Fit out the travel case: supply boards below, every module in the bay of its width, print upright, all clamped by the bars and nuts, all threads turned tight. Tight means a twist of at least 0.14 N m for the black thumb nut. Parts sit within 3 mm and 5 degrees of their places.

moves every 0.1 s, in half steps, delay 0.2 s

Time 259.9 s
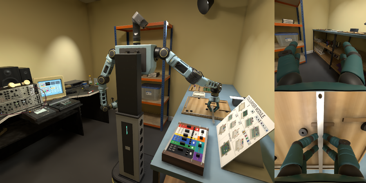C516 R667635544500600500590500457007t518489631i519513631m481513631r481489630e603552511 L456642619585490552552496415112t519566631i519434631m481434631r481566631e414571593

R498464499e504480478
R495442495
R482418480500502500500
R464410458
R437424428
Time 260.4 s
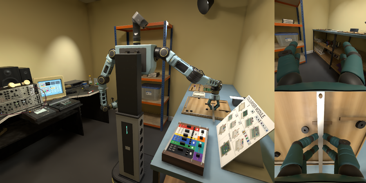C516 R666624543501600500590499456007t519489630i519513631m481513631r481489630e603548505 L456642619585490552552496415112t519566631i519434631m481434631r481566631e414571593

R415448403501502502500
R403472381e391504405
R399486372499504502500e368528426
R400494370e355542448
R400498368496504501500e350550473
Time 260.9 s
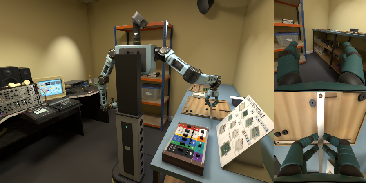C516 R650616524501600501590500456007t519489630i519513631m481513631r481489630e585546485 L456642619585490552552496415112t519566631i519434631m481434631r481566631e414571593

R402500367e354544490
R403502365e364536502
R407502364497504503500e378526510
R410502361e395518516
R414502360497504503500e411506514
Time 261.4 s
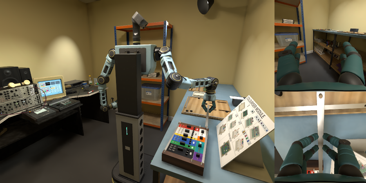C516 R628615493501600501589499454007t519489630i519513631m481513631r481489630e554555482 L456642619585490552552496415112t519566631i519434631m481434631r481566631e414571593

R417502357e427502514
R423502355497504503500e444496509
R426502352e461492502
R430502351e480494501
R435504352497502503500e492490494
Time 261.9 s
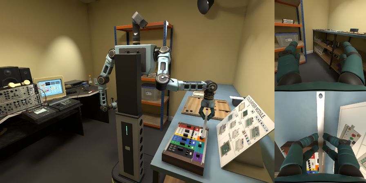C516 R613615465500600500588500452007t519489630i519513631m481513631r481489630e539555484 L456642619585490552552496415112t519566631i519434631m481434631r481566631e414571593

R440506363e503486489
R448510379496502501500t500523487i500463474m500463474r500534477e514494490
R459520410e517502495
R472530441
R484526471
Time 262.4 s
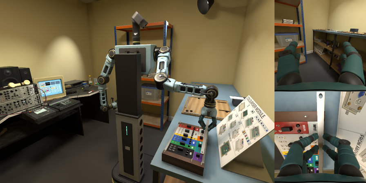C516 R601617438500600500587500451007t519489630i519513631m481512631r481489630e540553483 L456642619585490552552496415112t519566631i519434631m481434631r481566631e414571593

hold
R498504499498502501500
hold
hold
hold
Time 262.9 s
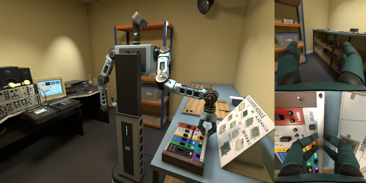C516 R599620434500600499587500450007t519489630i519513631m481512631r481489630e542554483 L456642619585490552552496415112t519566631i519434631m481434631r481566631e414571593

hold
hold
R501500504
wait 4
R501500504499498502500
R504504505499494502500
R504506505
R501508504
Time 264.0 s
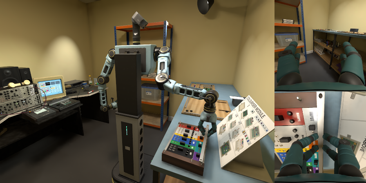C516 R599621434499600499587500450007t519489630i519513631m481512631r481489630e542554483 L456642619585490552552496415112t519566631i519434631m481434631r481566631e414571593

R501508502
R501508502
R501506502
R501506502t500522488
R501504502
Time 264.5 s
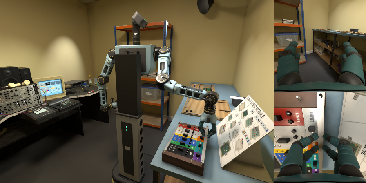C516 R600623434499600499588501452007t519489630i519513631m481512631r481489630e543554483 L456642619585490552552496415112t519566631i519434631m481434631r481566631e414571593

hold
hold
R501500502
hold
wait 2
R501500502t500517492i500470482m500471482r500527484
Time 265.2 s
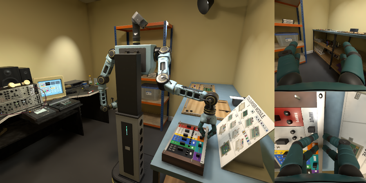C516 R600624434499600499588501452007t519489630i519513631m481512631r481489630e543555483 L456642619585490552552496415112t519566631i519434631m481434631r481566631e414571593

R501502502t500506498i500489496m500489496r500510496
Rt500499500i500501500m500501500r500499500
Rt500497500i500503500m500503500r500497500
Rt500496500i500504500m500504500r500496500
hold
hold
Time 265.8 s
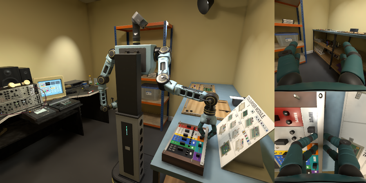C516 R600624434499600499588501452015t519485631i519516631m481516631r481485631e543555483 L456642619585490552552496415112t519566631i519434631m481434631r481566631e414571593

Rt500498500
R502486506t500501500i500499500m500499500r500501500
R503464512t500501500r500501500
R508450537t500501500
R513452579
R521468621t500499500r500499500
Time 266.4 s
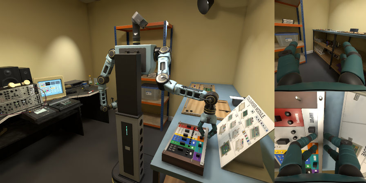C516 R600620436499600498588500452016t519485631i519516631m481516632r481484631e541554483 L456642619585490552552496415112t519566631i519434631m481434631r481566631e414571593

R526484648502498501500
R529494660
R530500664
R530500664
R528500664502498499500
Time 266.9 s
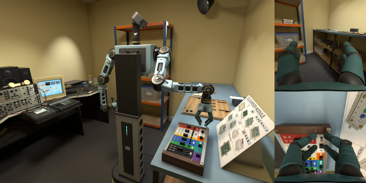C516 R605615461499600498588500453016t519484631i519516631m481516632r481484631e534560490 L456642619585490552552496415112t519566631i519434631m481434631r481566631e414571593

R529500666
R529502666
R531500666
R530500664
R530500664
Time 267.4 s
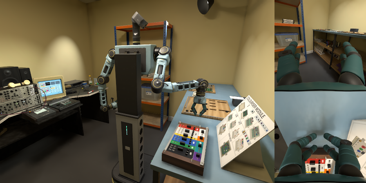C516 R612616499499600498589500454016t519484631i519516631m481516632r481484631e537567500 L456642619585490552552496415112t519566631i519434631m481434631r481566631e414571593

R530500662502498499500
R530498662
R530500662504498499500
R530500662
R530500662
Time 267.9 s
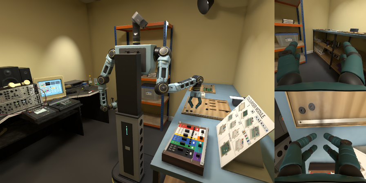C516 R618616534499600498589500455016t519484631i519516631m481516632r481484631e548575512 L456642619585490552552496415112t519566631i519434631m481434631r481566631e414571593

R529498660502498499500
R527498660
R529498660
R527498660
R529500658
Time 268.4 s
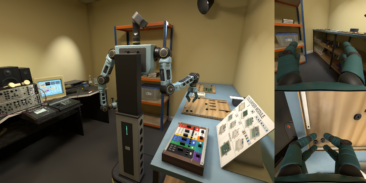C516 R624616565499600499590501455016t519484631i519516631m481516632r481484631e562579530 L456642619585490552552496415112t519566631i519434631m481434631r481566631e414571593

R526506657503498497500
R524518641
R519532615
R513546579
R506556546
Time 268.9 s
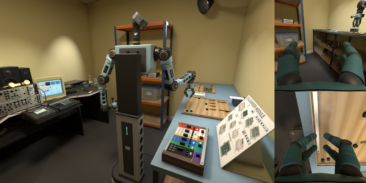C516 R630618597499600498590500456016t519484631i519516631m481516632r481484631e573575552 L456642620585491552552496415112t519566631i519434631m481434631r481566631e414571593

R501550520
R500532506
hold
hold
hold
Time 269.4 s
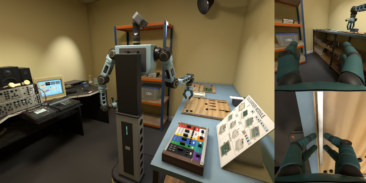C516 R631627606500600499590500456016t519484631i519516631m481516632r481484631e575573556 L456642619585490552552496415112t519566631i519434631m481434631r481566631e414571593

R499500498
hold
hold
R499498496
R498498494
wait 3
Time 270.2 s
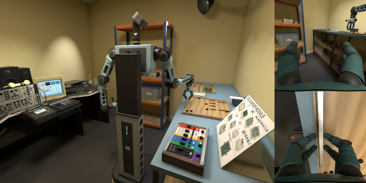C516 R631627606500600500590500456016t519484631i519516631m481516632r481484631e574574555 L456642620585490552552496415112t519566631i519434631m481434631r481566631e414571593

R505514495
R509526494500498500500
R512532491
R511528493
R505522495
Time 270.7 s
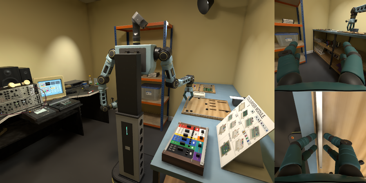C516 R633631605500600500590500457016t519484631i519516631m481516632r481484631e575573555 L456642620585490552552496415112t519566631i519434631m481434631r481566631e414571593

R501516498
R501510496
R503504497
R505500495
R509500494
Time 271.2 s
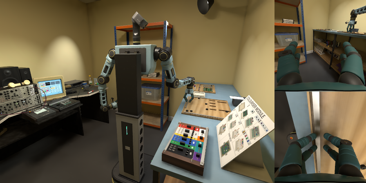C516 R634634605500600500590500457017t519483631i519516631m481516632r481483631e576573555 L456642620585490552552496415112t519566631i519434631m481434631r481566631e414571593

R511500493t500501500r500501500
R512502492
R514502492
R512502492
R509502494t500502500r500502500
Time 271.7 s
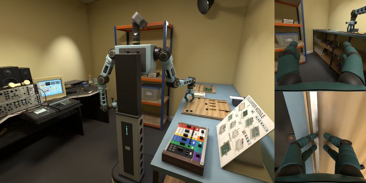C516 R635634604500600500590500457017t519483631i519516631m481516632r481483631e577573555 L456642620585490552552496415112t519566631i519434631m481434631r481566631e414571593

hold
hold
Rt500502499r500503499
hold
R503502497t500502499r500504499
hold
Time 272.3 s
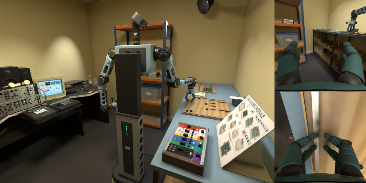C516 R636634603500600500590500457016t519484631i519516631m481516632r481483631e578573555 L456642620585490552552496415112t519566631i519434631m481434631r481566631e414571593

R496498499500502500500
R488494503500504500500
R485494504500506500500
R487498506t500499501r500499500
R492504502
R496506499t500499500
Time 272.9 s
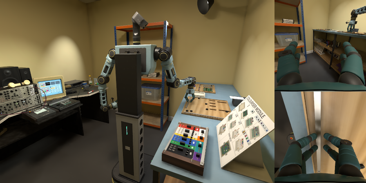C516 R635633604499600500589500454015t519485631i519516631m481516632r481486631e576573555 L456642620585490552552496415112t519566631i519434631m481434631r481566631e414571593

R499506498r500499500
R501504498
R503502497
R505498495
R507498494
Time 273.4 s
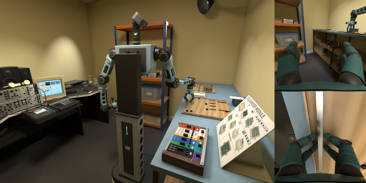C516 R634635604499600500589500454016t519484631i519516631m481516632r481484631e576573555 L456642620585490552552496415112t519566631i519434631m481434631r481566631e414571593

R507498494
R509500494
R509500494
hold
hold
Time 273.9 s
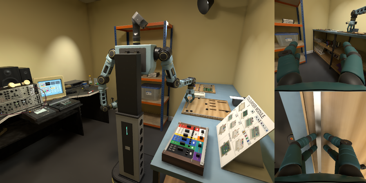C516 R636634603500600500589500454017t519483631i519516631m481516632r481484631e577573555 L456642620585490552552496415112t519566631i519434631m481434631r481566631e414571593

hold
R496500501
R492502502
R492504502t500501501
R494506502t500501500
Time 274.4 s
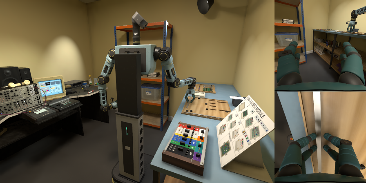C516 R636635603500600500589500454016t519484631i519516631m481516632r481484631e577573555 L456642620585490552552496415112t519566631i519434631m481434631r481566631e414571593

hold
R498504499
hold
Rt500499500m500500499
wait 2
R499502498t500505500i500495500m500495500r500505500
